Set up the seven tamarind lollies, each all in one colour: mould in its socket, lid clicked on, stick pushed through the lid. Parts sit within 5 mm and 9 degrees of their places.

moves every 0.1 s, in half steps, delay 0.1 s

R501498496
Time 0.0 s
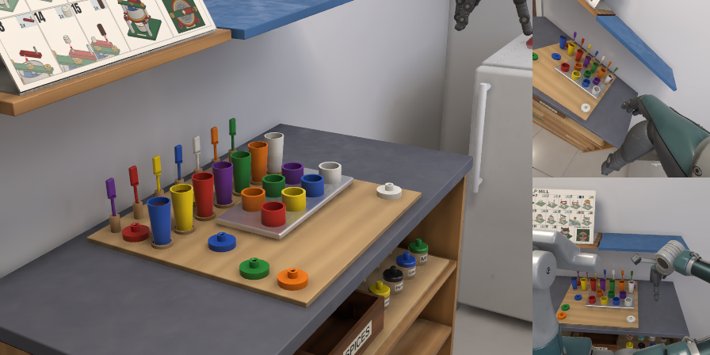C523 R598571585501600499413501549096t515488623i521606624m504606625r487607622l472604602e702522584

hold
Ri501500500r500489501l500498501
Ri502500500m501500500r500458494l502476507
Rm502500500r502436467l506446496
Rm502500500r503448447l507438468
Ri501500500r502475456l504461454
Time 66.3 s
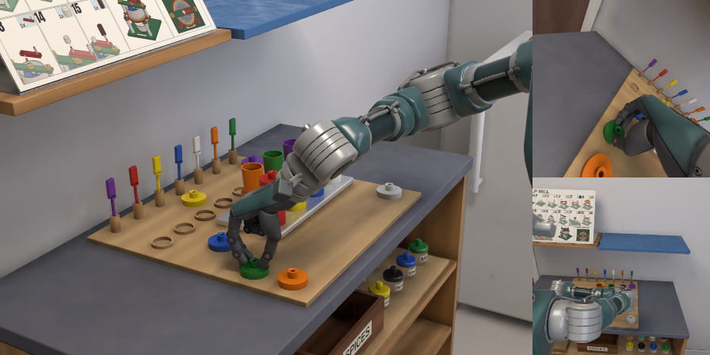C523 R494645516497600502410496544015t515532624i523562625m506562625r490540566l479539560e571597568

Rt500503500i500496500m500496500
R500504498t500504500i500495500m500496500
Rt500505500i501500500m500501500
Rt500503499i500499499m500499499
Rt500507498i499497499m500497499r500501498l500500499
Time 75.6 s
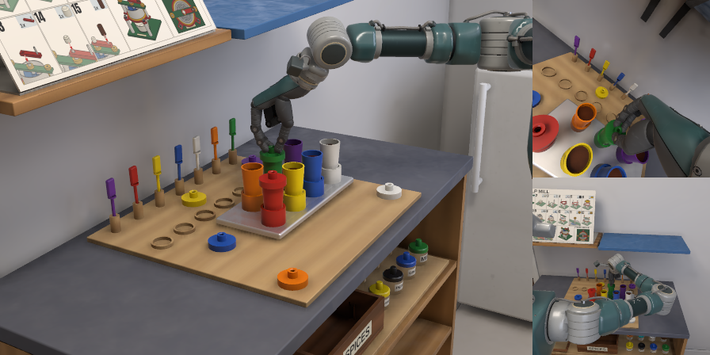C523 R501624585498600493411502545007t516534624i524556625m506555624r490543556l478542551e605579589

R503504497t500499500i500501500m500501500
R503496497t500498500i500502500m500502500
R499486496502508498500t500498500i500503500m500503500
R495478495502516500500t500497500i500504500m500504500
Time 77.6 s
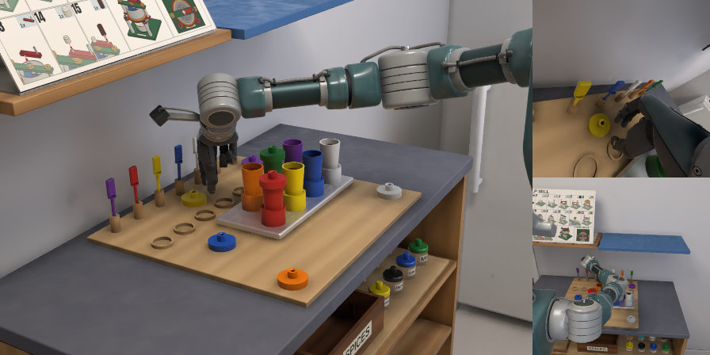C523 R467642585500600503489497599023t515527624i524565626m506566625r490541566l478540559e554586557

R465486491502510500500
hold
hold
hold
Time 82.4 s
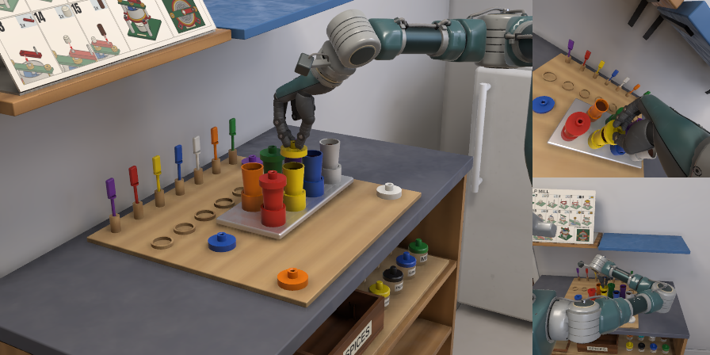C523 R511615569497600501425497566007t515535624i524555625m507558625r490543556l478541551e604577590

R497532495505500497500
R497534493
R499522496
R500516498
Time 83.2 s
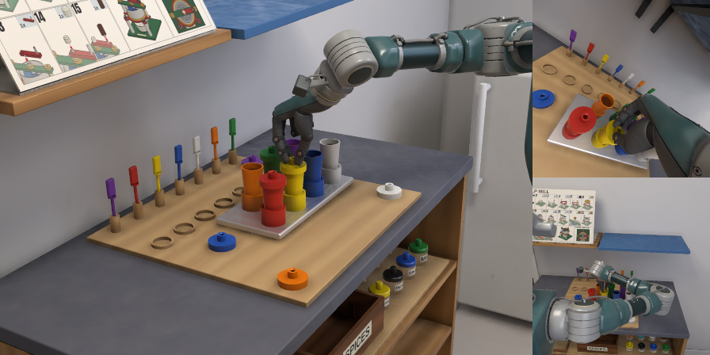C523 R510623569499600502425498566006t515535624i524555625m507558625r490543556l478541551e603581589

R500528500495500493500
hold
hold
R502526498
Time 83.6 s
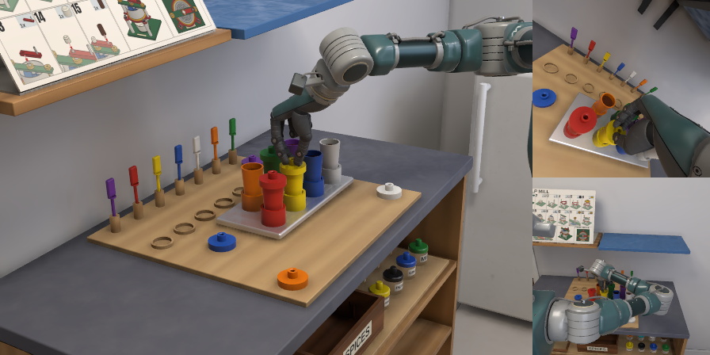C523 R510624569501600500425501566006t515535624i524555625m507558624r490543556l478541551e603581589

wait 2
R502518498t501506498i499497499m500497499
R502508498t501500500i500499500m500499500
R502502498t500499500i500501500m500501500
R503494495t500499500i500502500m500502500
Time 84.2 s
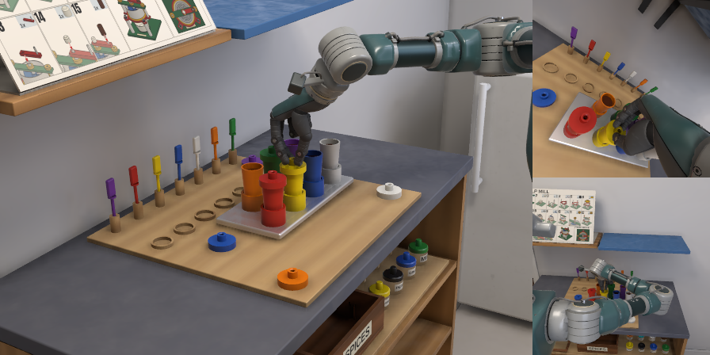C523 R510624569502600500425502566008t515533624i524554625m507558625r490543556l478541551e602581589

R504480480500496500500t500498500i500503500m500503500e499484504
R502464462502492502500t500498500i500503500m500503500e491482502
R499466430502486502500t500495500i500509500m500506500r500499504l500500502
R497480399502484502500t500496500l500499503
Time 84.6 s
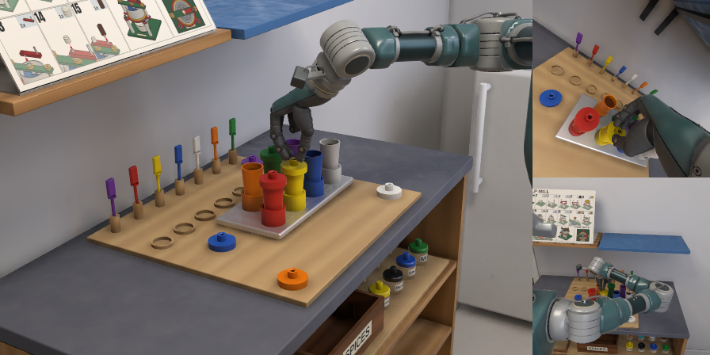C523 R510619562501600500422501562015t515531624i524559625m507562625r490543556l478542551e600579589

R496500383502484502500r500498507l501498506
R497514381503484503500
R498530383502486502500r500500503l500500503e442528473
R500538385501488504500r500500502l500500502e442532467
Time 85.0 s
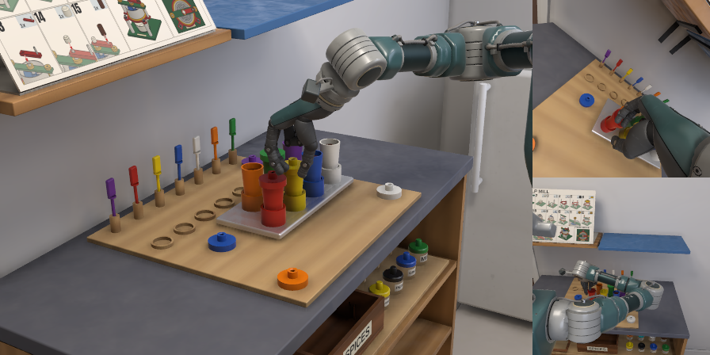C523 R509621539499600502415498553023t515528624i524566625m507566625r490541563l479540557e589583584

R499546389499488504500r500500502l500500502e443536461
R498554393500490502500r500499503l501499502
R497564399500490502500r500500502
R497566407r500499501
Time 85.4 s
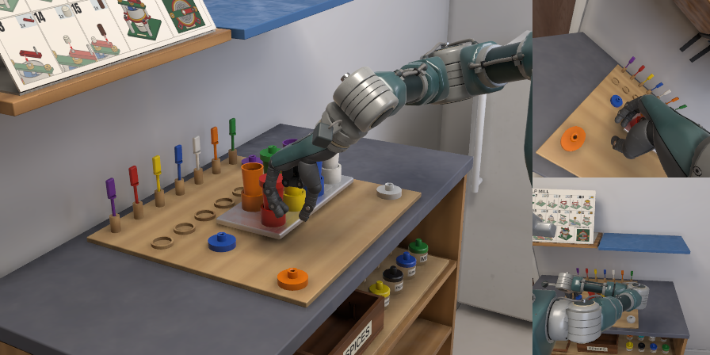C523 R509632518497600502412497547023t515528624i524566625m507566625r490540566l479539559e577592575

R499558426502496500500
R499542447502496500500
R500524471
hold
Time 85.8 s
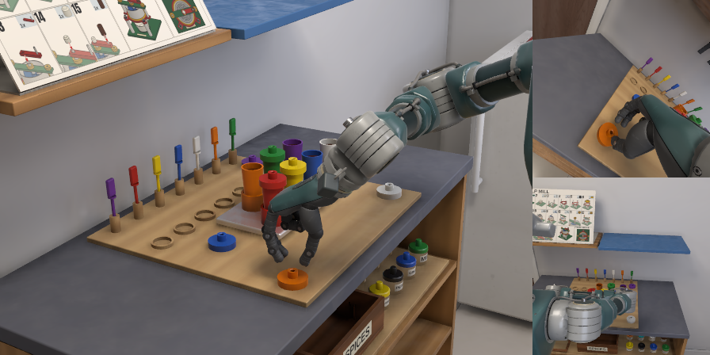C523 R509641507497600502410496544023t515528624i524566625m507566625r490540566l479539559e572599568

hold
hold
hold
R500512498498500500500
R502522498t500502500i500498500m500498500
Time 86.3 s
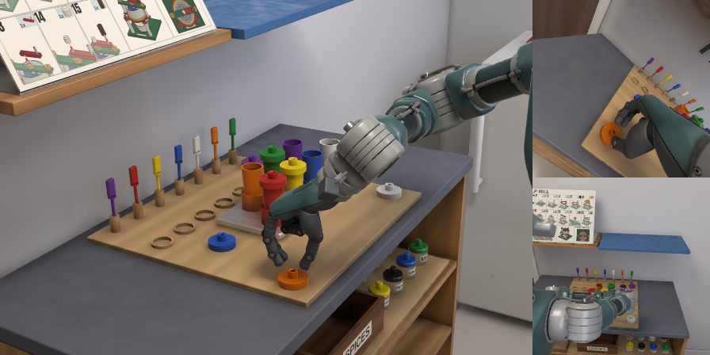C523 R509641507497600502410496544023t515528624i524566625m507566625r490540566l479539559e572599568

R502524498t500504500i500496500m500496500e506504501
R500516498
Rt500504500i500496500m500496500
Rt500503500i500496500m500496500
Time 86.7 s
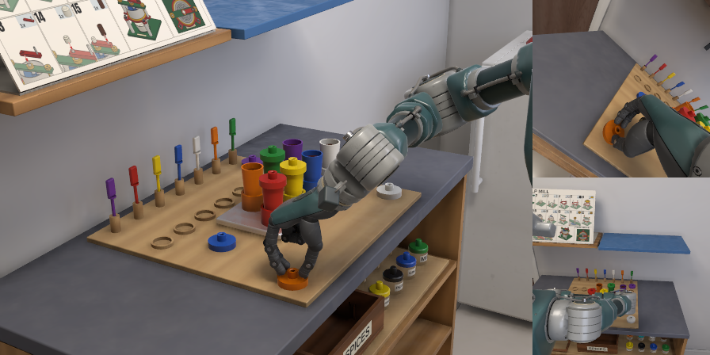C523 R509645507497600501410497544016t515531624i524562625m507562625r490540566l479539559e573600568

R500504498500502500500t500503500i500496500m500496500
Rt501504500i500496500m500496500
Rt501505500i500495500m500496500
Rt501506500i499500500m500501500
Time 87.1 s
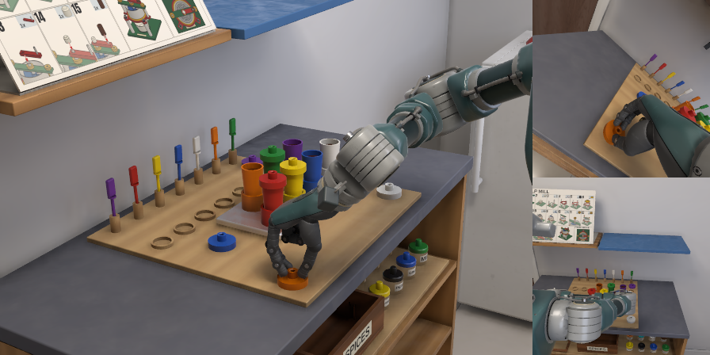C523 R509645507497600501411497545012t514532624i524559625m507559625r490540566l479539559e573600568

Rt501507500
Rt501504499i499497499m499498499
Rt501507497i499493498m499494498r500501498l500500498
R499496504t502511496i499491498m499492498r500500497
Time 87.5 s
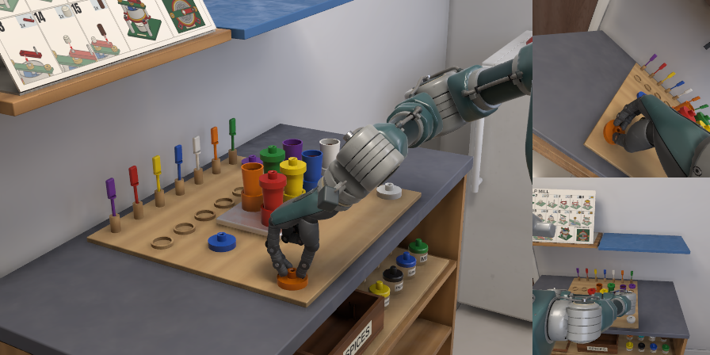C523 R509645507497600501411497545009t514534625i524558626m506559625r490540566l479539559e573600568

R497482512t502512496m500494498r500500497l501500497
R493460531r500500497
R487442552t501512496r500500497l501501497
R483432568t500512496r500500497
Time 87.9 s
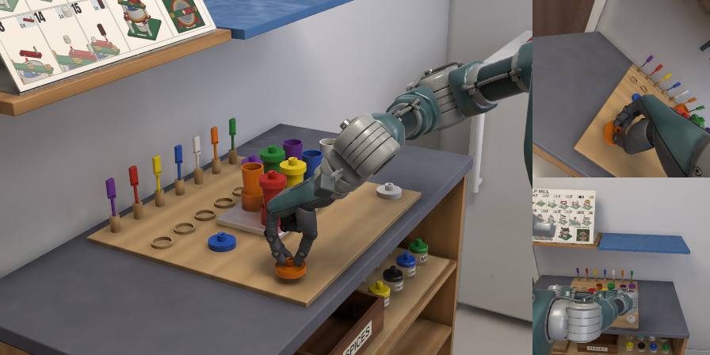C523 R507638513497600501411497545007t515535624i524556626m506556625r490540562l479539556e575596572

R479430577e529444545
R479432581r500500497l500500498
R476434585502498500500
R478440585
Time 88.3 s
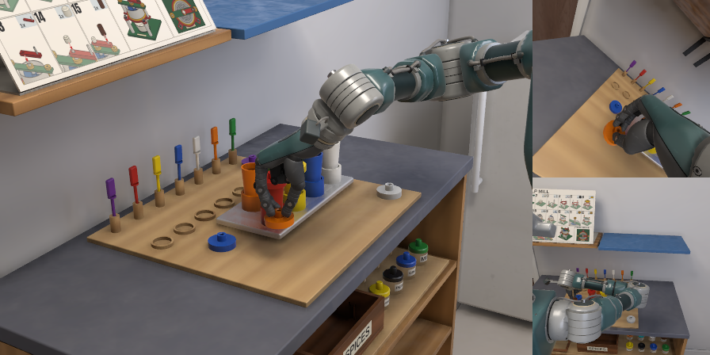C523 R503626527497600501411497545007t515535624i524556626m506557625r490540559l479540554e579588578

R477446589r500501498l500501498
R476454593
R473464597e534468522
R475476599r499501499l500501499
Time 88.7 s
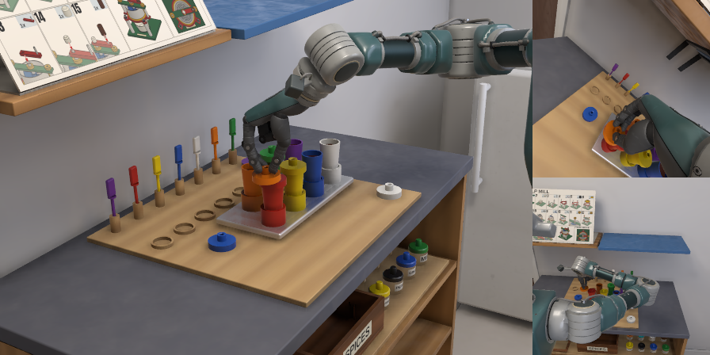C523 R497615549497600501410496544007t515535624i524556626m506557625r491541557l479541551e588579585

R475490599
R479502588
R482508566t499511496r500502499
R490508539
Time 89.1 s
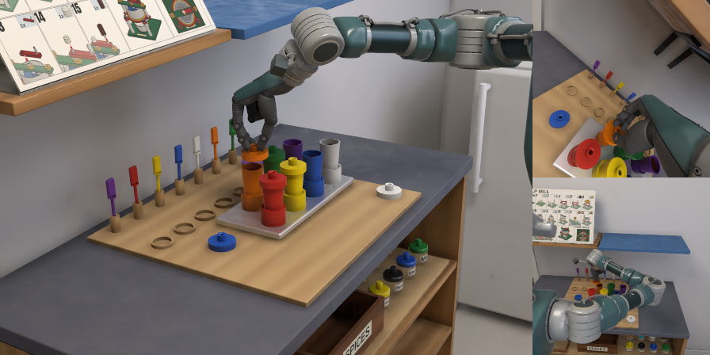C523 R493615567497600501410496544007t515535624i524556626m506557625r490542556l478542551e593577587

R495504513
hold
R501500496
hold
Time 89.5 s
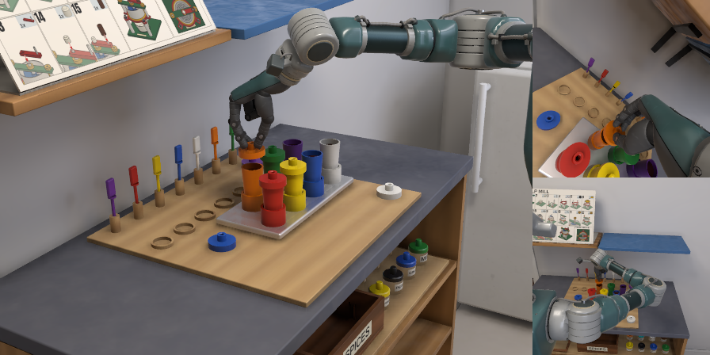C523 R492615569496600502410496544007t514535624i524556626m506557625r490543556l478542551e593577587

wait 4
R501498496
hold
hold
R503514497497500505500t501511497
R505528497496500509500
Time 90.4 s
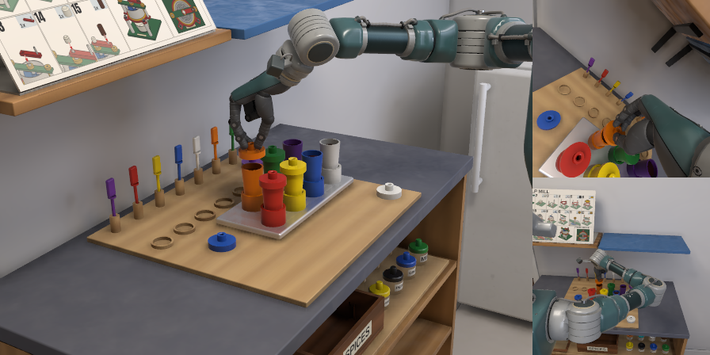C523 R492616569496600501410496544007t514535624i524556626m506557625r490543556l478542551e593577587

R507530497496500507500
R502520498499500504500
R500516498
R501518496
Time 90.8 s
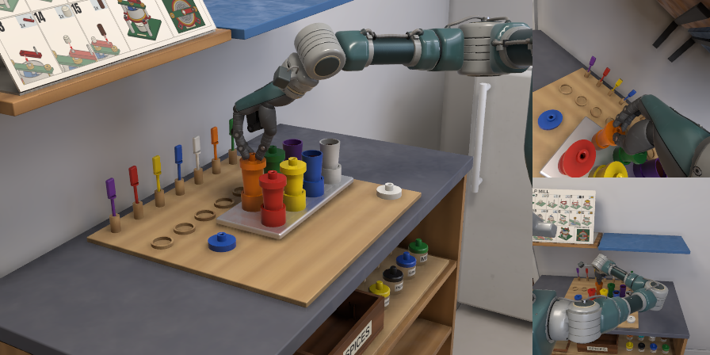C523 R492622569492600499411493544007t514534624i524556626m506557625r490543556l478542551e596581587

R500518498498500498500
R500522498497500495500
R500526498495500493500
R500526498498500491500
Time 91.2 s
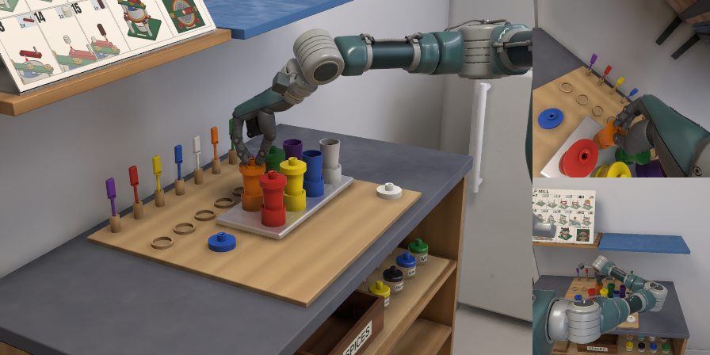C523 R492623569493600498411495544007t514535624i524556626m506557625r490543556l478542551e595581587

hold
R501526496499500496500t502512497
hold
hold
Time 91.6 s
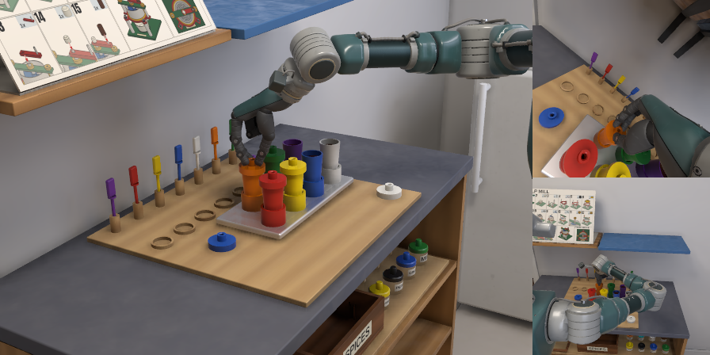C523 R492623569495600497410497544006t514535624i524555626m506557625r490543556l478542551e594581586

R503532497499500496500e500500500
R501536496499500494500e498506498
Re500508498
hold
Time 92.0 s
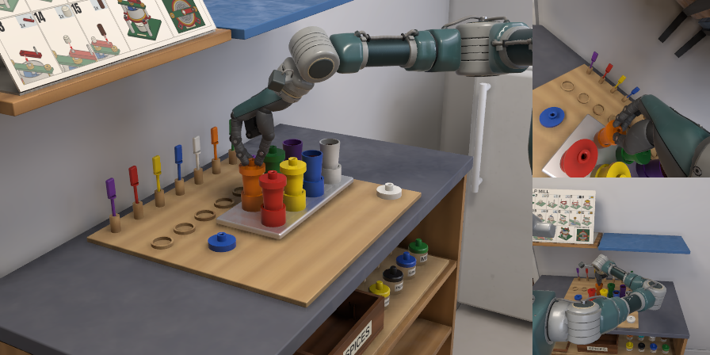C523 R492623569496600497410498544006t514535624i524556626m506557625r490543556l478542551e594580586

R502536498
hold
hold
R503524497t501506498i499497499m500497499
R503512497t499500500i500499500m500499500
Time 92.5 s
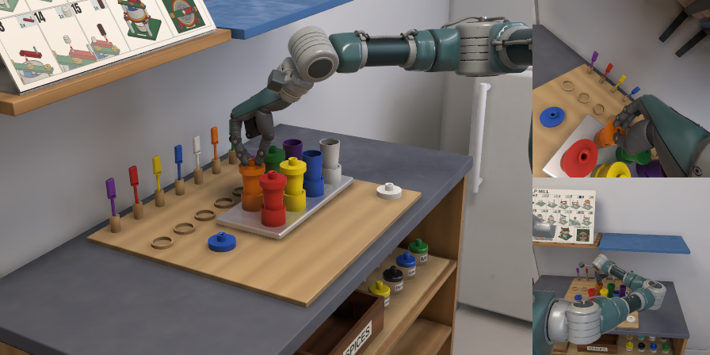C523 R492624569496600496410498544006t514535624i524556626m506557625r490543556l478542551e594580586

R501504496t500499500i500501500m500501500
R501496494t500498500i500502500m500502500
R494490478t500498500i500503500m500503500
R484486458504500501500t500497500i500503500m500503500
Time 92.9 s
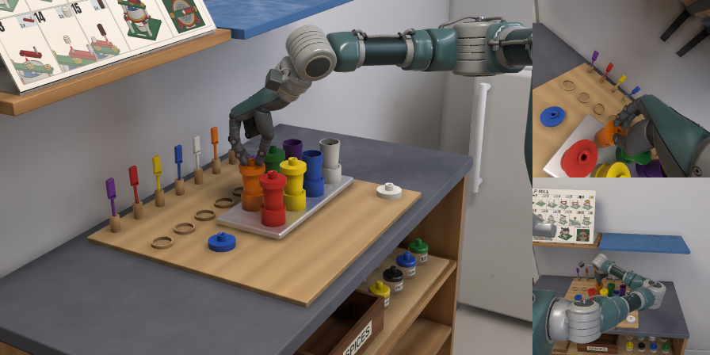C523 R492623568498600496410500544011t514532624i524558626m506559625r490543556l478542551e593580586

R474494431t501494500i500509500m500508500r500499504l500499503
R467510413506500501500t501495500
R466534411t501497500i500505500m500504500r500498507l501498506e441520469
R469552418504500501500t501500500r500500504l500499503
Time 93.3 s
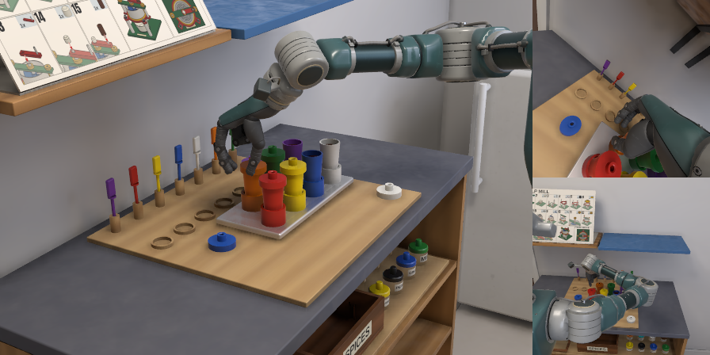C523 R485625553497600499410498544024t514527624i524566626m506566625r490542560l478540554e582583581

R473564427504500501500r500501503
R477566434r500500502l500500502
R483554447
R488538463
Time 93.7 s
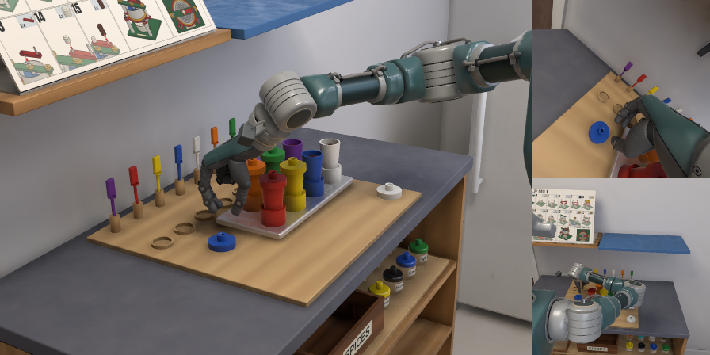C523 R480637540497600501410497544023t515528624i524566626m506566625r490541564l478539557e574590574

R494520480r500499502l500500502
hold
R501500496
Rl501500501
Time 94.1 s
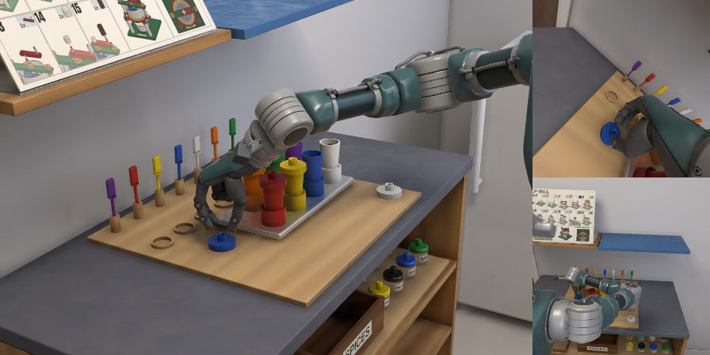C523 R480640538497600501410497544023t515528624i524566626m506566625r490540566l478539559e573591573

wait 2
R498512500
R498526500502500500500t500502500i500496499m500498500
R500530500t500505500i500494499m500496500
R500520498i499494500
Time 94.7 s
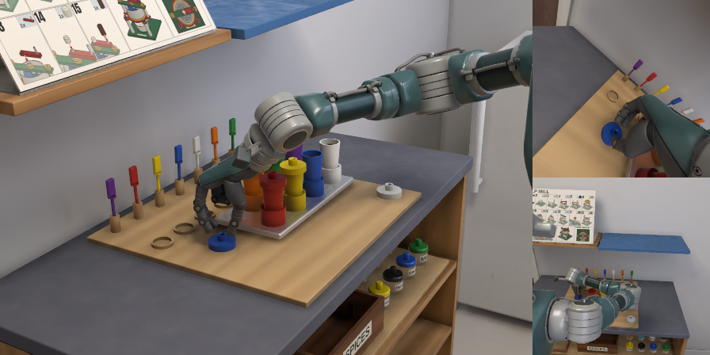C523 R479643538497600501410497544022t515528624i524565626m506566625r490540566l479539560e573592572

Rt500504500m500496500
Rt500504500i500496500m500496500
Rt500504500i500495500m500496500
Rt500504500i500495500m500496500
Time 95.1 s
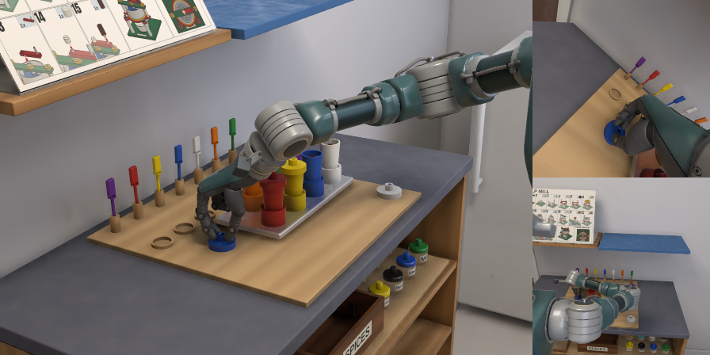C523 R479645538497600502410496544011t515533624i524558625m506560625r490540566l479539560e573594572

Ri500495500m500501500
Rt501505499i499499499m500499499
R502504498t501509497i499498498m500497498r500500498l500500498
Rt502513496i499496498m500494498r500500497
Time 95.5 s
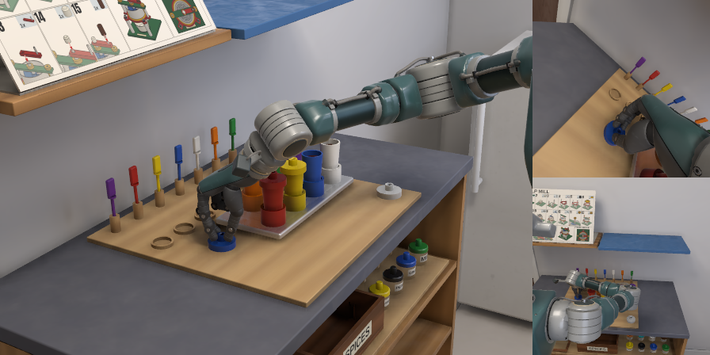C523 R479645538497600502410496544009t515533625i524555626m506560625r490540566l479539560e573594572

Ri499495498l501500497
R502490500i499494498r500500497e499488504
R505466503t501511497r500500497l501500498
R510434510l500500498
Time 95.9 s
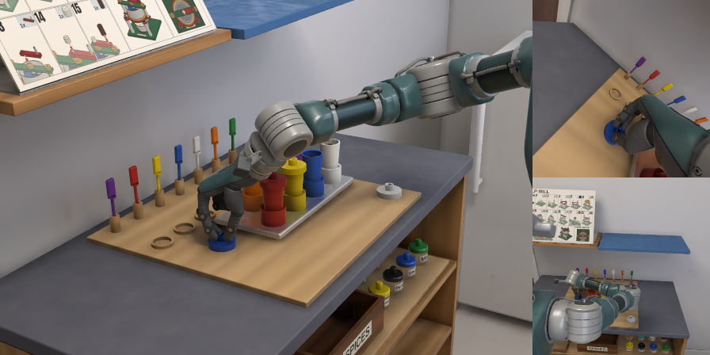C523 R479645538497600502410497544007t515535624i524556625m507559625r490540563l479539557e573593572

R521410519r500500497l500500498
R530398531
R540400541m499494497r500501497l500501498e538450541
R550414552498500500500e554452544
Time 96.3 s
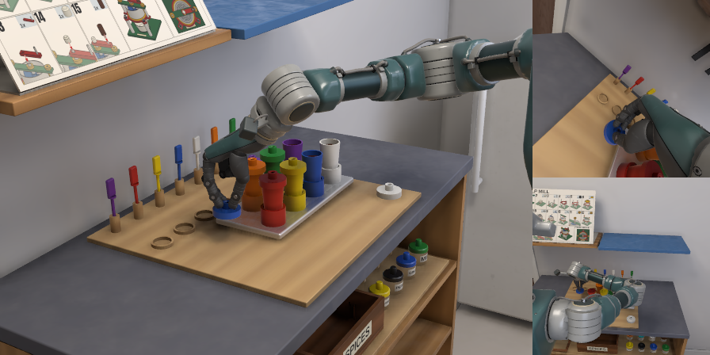C523 R484626544496600502410496544007t515535624i524556625m507559625r490540559l479539554e578583579

R558428562e567460543
R567446571m500495498r499501498l500501498e580470539
R572462577500500500500e594474538
R575480581
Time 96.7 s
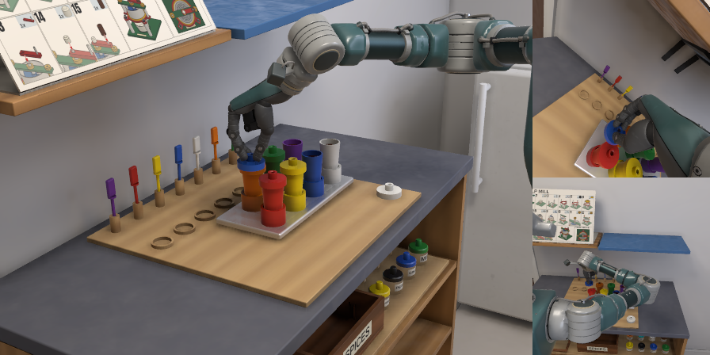C523 R494614555496600501410496544007t515535624i524556625m506559625r490541557l479541553e589577585

R575494581
R575504581500500500500r500502499
R573512579
R565518569
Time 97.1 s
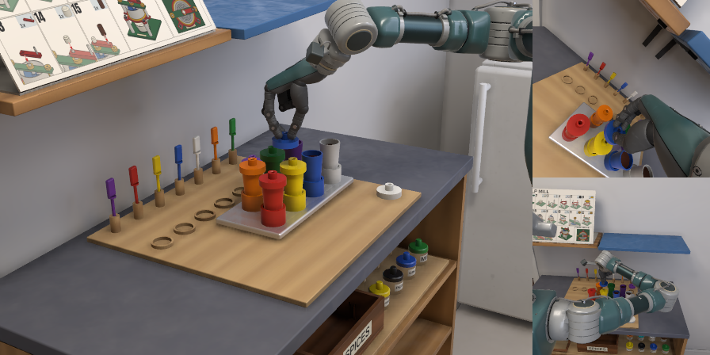C523 R509612572496600501410496544007t515535624i524556625m506559625r490542556l478541551e610574591

R550518552
R532514531
R514506513
hold
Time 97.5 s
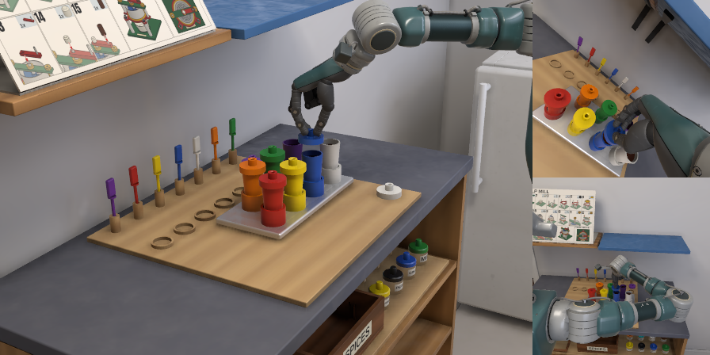C523 R520615584496600500410496544007t515535624i524556625m506559625r490543556l478541551e624573591

hold
hold
hold
R499516494502500498500
R498532491504500499500
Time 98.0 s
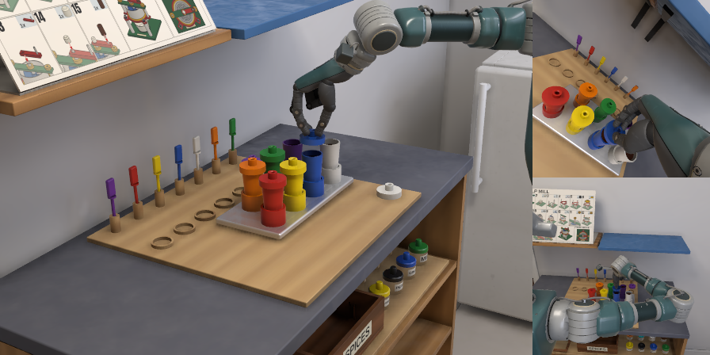C523 R520615584496600501411496544007t515535624i524556625m506559625r490543556l478541551e624573591

R498534491504500499500
R499522496
R500516498t500511496
R500518498e502498500
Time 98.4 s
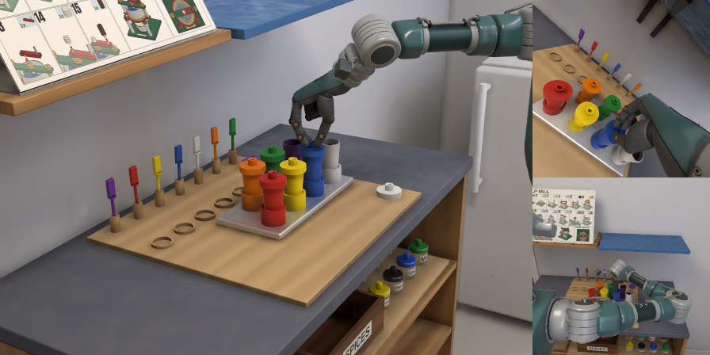C523 R519622583497600503410496544007t515535624i524556625m506559625r490543556l478541551e623575591

R500522498498500498500
R500524500497500495500
R500532498497500493500
R500538500498500491500
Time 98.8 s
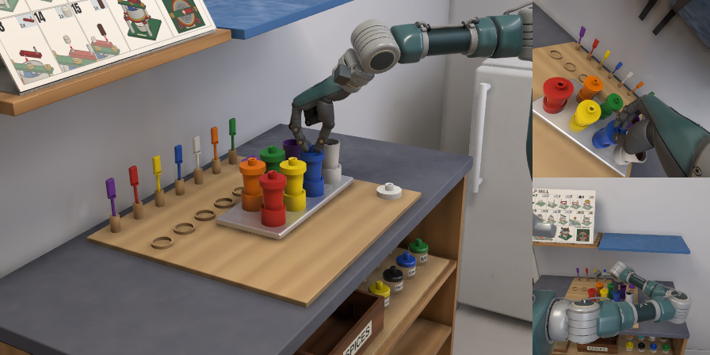C523 R519623583498600502410497544006t514536624i524555625m506559625r490543556l478541551e622575591

R500540498
R500538500
hold
R502538500499502496500
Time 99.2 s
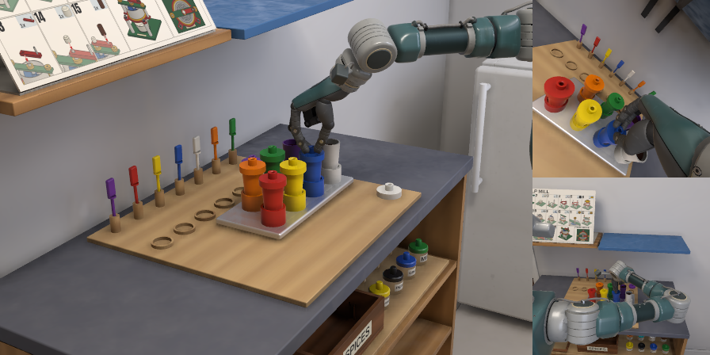C523 R519624583500600501410499544007t514536623i524555625m506559625r490543556l478541551e621575591

hold
hold
R502526498t501506499i499498499m500497499
R502514498t501500500i500501500m500500501
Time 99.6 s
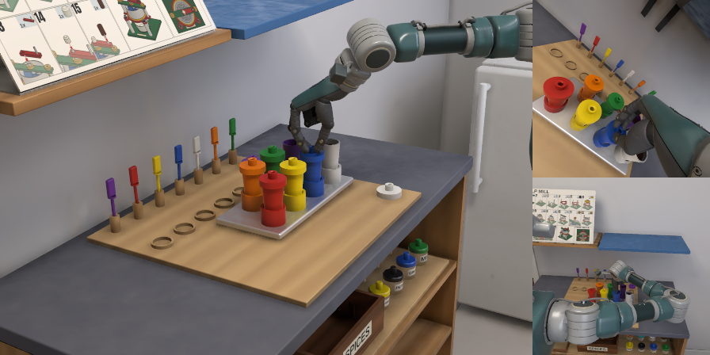C523 R519624583500600501411500545007t514535623i524555625m506559625r490543556l478541551e621575591

R500506498t500499500m500501500
R502496498t500498500i500502500m500502500
R509480498t500498500i500503500m500503500
R521466498502500502500t500497500i500503500m500503500
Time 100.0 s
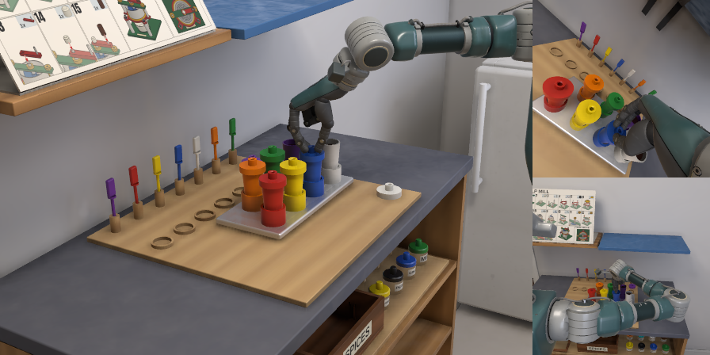C523 R519623584502600500411502545011t514533624i524557625m506562625r490543556l478541551e621575591

R549464500501500504500t501495500i500508500m500505500r500498504l500499502
R575482504501498504500m500503500l500498505
R592506507501500504500r500498507
R594528508501500504500i500503501r500500504
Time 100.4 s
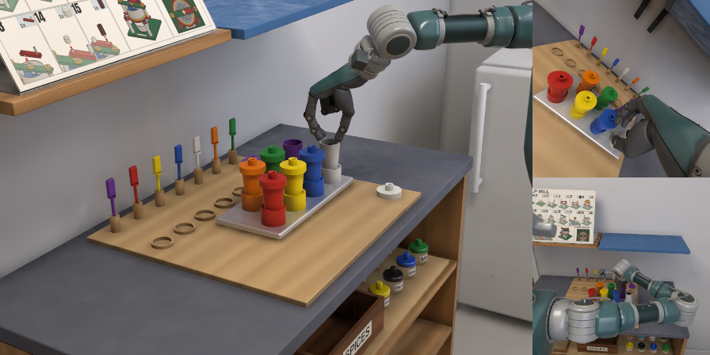C523 R532619585499600501411498545022t514528624i524564625m506565625r490541560l478539555e636570590

R589550507r500500504l501500502
R582562507r500500502l501500502
R573572505500500502500t500500501r500500502
R562572505r500500502l500500502
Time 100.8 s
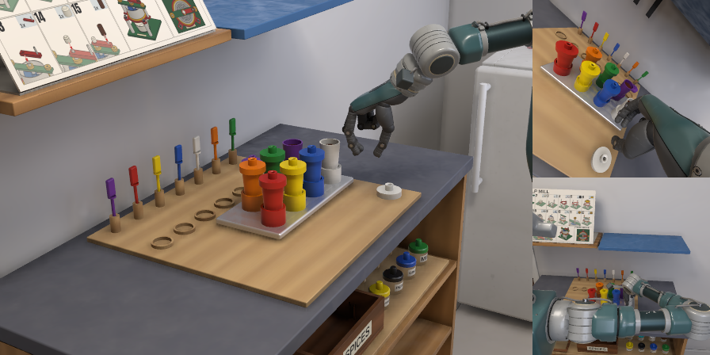C523 R549630587497600501411497545023t515528624i524566626m506565625r490541564l479539558e653564585

R549562502
R533544501502500500500r500499501
R516524499r500499501
hold
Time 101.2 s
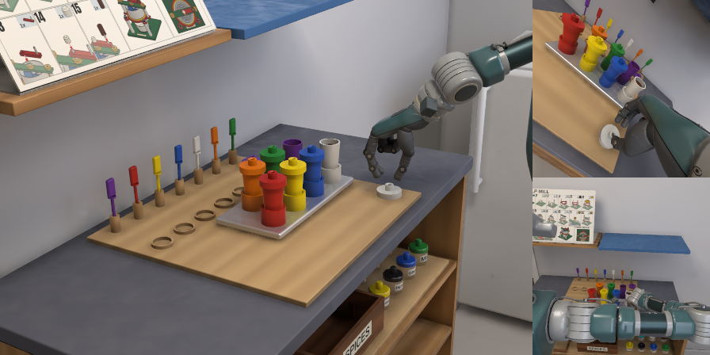C523 R556640587496600502411496544023t514528625i524566626m506565625r490540566l478539559e657562583

hold
hold
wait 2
R500512498
R503522497498498498500t501504500i500496500m500498501
